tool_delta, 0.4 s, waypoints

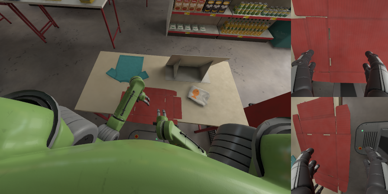R 99 680 138, 4 94 35, -10 35 -93, 126, tips 18 -74 147, 18 74 147, -18 74 147, -18 -74 147. L -49 710 296, 0 100 0, 99 0 -12, 126, tips 18 74 147, 18 -74 147, -18 -74 147, -18 74 147. Base. Camera 772, 0 90 43, 100 0 0

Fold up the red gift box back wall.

R499498501499500500500i500500500m500500500r500500500 L502499501500499500500 B502500500
